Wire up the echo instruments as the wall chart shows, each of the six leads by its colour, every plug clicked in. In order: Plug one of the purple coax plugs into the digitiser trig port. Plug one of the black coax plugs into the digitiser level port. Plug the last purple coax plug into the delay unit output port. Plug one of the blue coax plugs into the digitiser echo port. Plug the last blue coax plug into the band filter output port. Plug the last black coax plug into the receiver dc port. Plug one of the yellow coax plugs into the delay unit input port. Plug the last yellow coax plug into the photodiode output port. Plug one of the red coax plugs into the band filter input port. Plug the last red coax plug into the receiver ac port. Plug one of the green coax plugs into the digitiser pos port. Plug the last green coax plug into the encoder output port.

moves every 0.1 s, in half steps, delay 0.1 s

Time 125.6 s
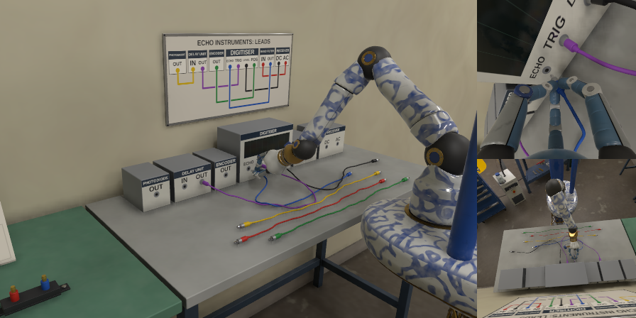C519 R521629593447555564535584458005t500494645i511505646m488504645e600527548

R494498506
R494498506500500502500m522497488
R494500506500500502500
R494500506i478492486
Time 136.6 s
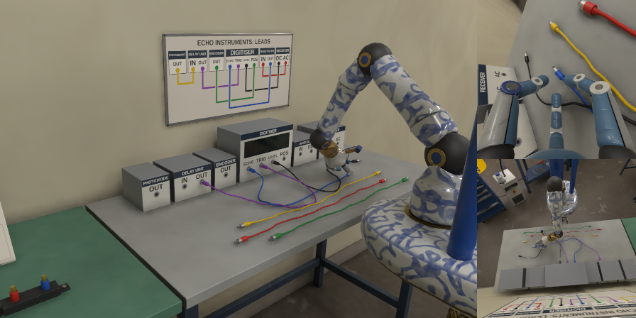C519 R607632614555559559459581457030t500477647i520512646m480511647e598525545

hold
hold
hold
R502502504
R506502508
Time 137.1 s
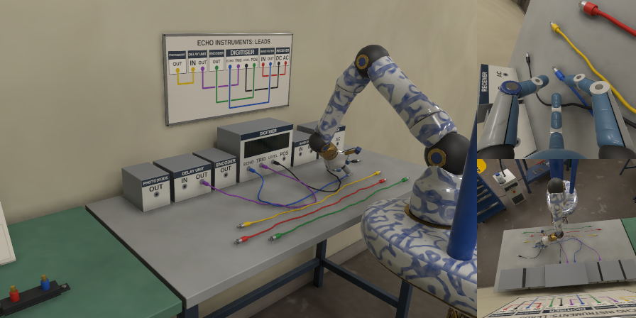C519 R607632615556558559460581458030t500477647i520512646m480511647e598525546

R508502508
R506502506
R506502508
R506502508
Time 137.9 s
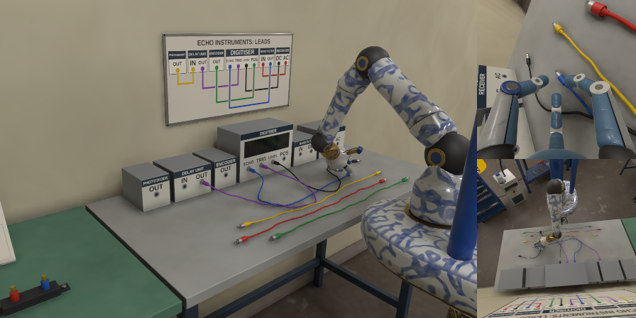C519 R610633618556558559460581457030t500477647i520512646m480511647e599527547

R506504508
R504504508
R504504506
R506506506
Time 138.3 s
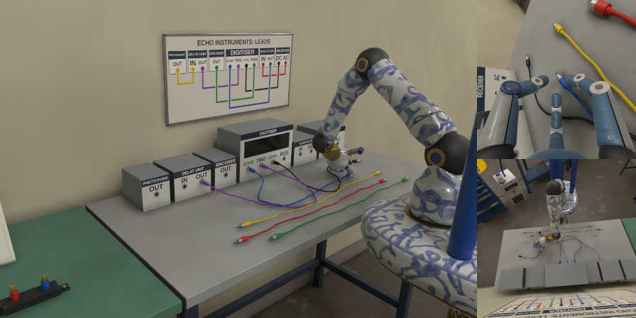C519 R611634619556558559460581457030t500477647i520512646m480511647e599528548

R506508504
R504508504
R504508504
R504508504
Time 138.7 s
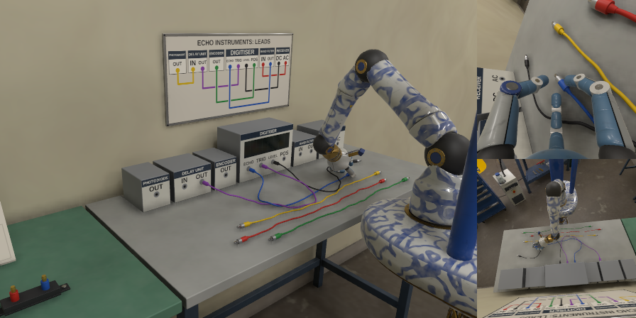C519 R612636620556558559460581457030t500477647i520512646m480511647e599529549

R502508502
R500508500
R500506500
R500506500
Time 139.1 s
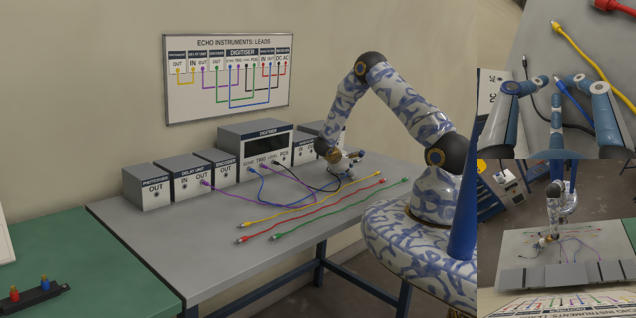C519 R612638621556558559460581457030t500477647i520512646m480511647e599530550

R500508500
R500510500
R500498500m500502501
R502496502i500503501m500504501
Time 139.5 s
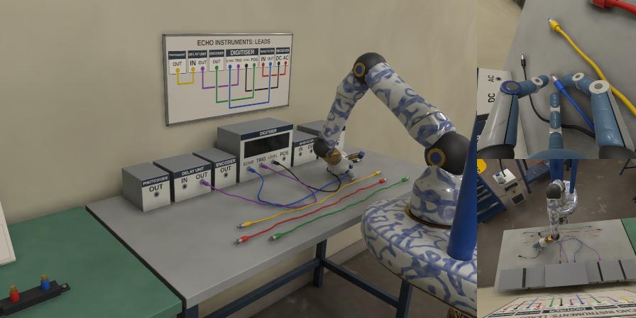C519 R612638620556558559460581457029t500477647i520510646m480509646e599531550

hold
R500500500
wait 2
R500504500t500504500i497499500m503500500
R500508500t500505500i496498500m504499500
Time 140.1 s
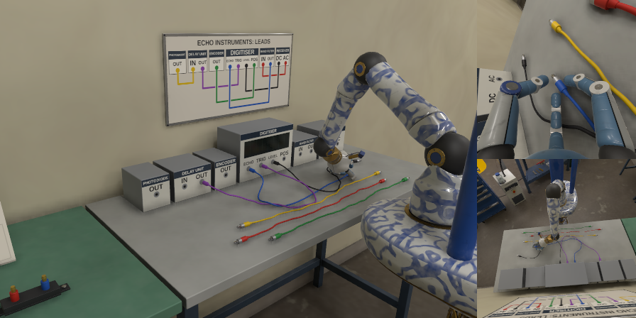C519 R612638621556558559460581457028t500478647i519510646m480510646e599531550

R500510500t500505500m504499500
R500510502t500505500i496499500m504500500
R502508502t500505500i496500501m504501501
Rt500505500i496501501m504502501
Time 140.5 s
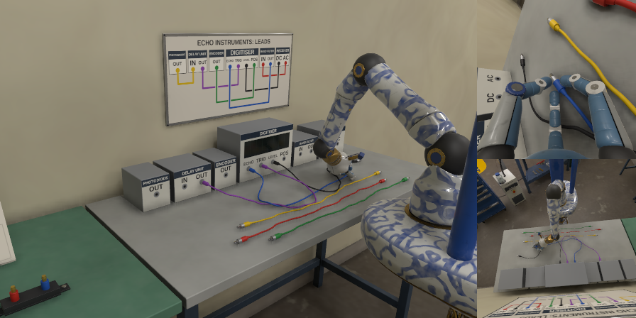C519 R612640621556558559460581457015t500485647i515505646m485505645e598532551

Rt500505500i496501501m504502501
Rt500505500i495501501m505501501
Rt500505500i499504500m500504501
Rt500501499i497502499m502503500
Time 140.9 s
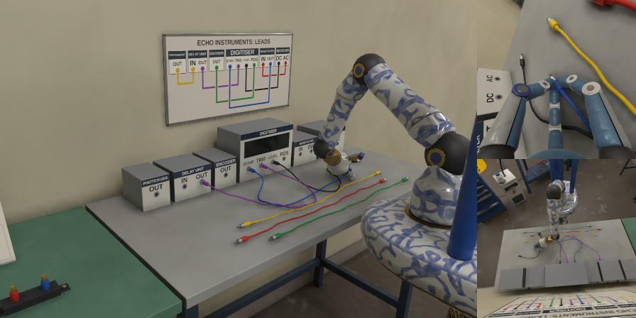C519 R612640621556558559460581457009t500490647i513504647m487504646e598532551

Rt500506496i490498495m509499495
Rt500511493i483494491m516494491
Rt500514492i479492488m520492489
Rm519493489
hold
Ri481493489
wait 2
R498488498
R496468498500498500500
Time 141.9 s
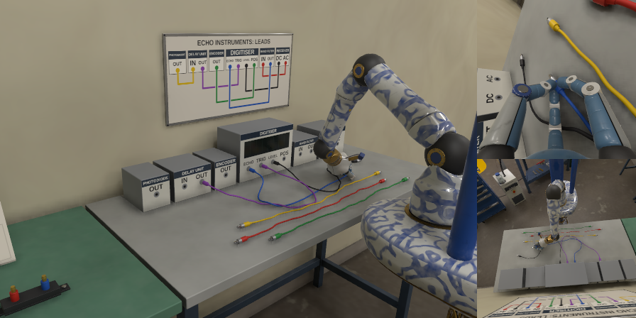C519 R613640621556558559460581457006t500492645i512503646m488503645e599531550

R490448496500490500500
R484434497500484500500i480492488
R480432501500476500500
R478436505500468500500
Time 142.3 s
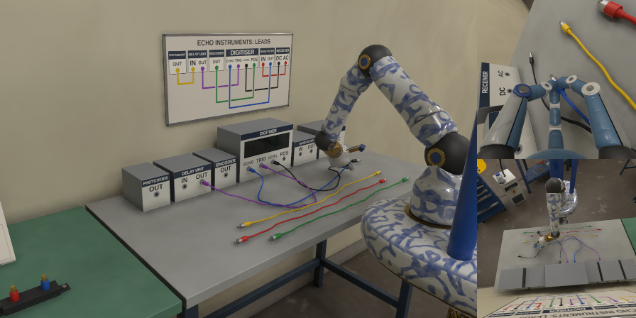C519 R610628620550558564464581454005t500493645i512503646m488503645e602520543

R483452513500464500500
R485472519500464500500
R489484521500464500500
R491488522500464500500
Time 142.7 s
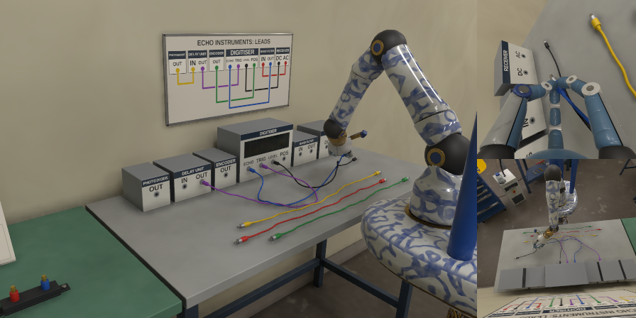C519 R605619624531558575478581446005t500493645i512503646m488503645e608513538

R491492522500462500500
R493496524500462500500
R493498526500464500500
R493498526502464502500e557500521
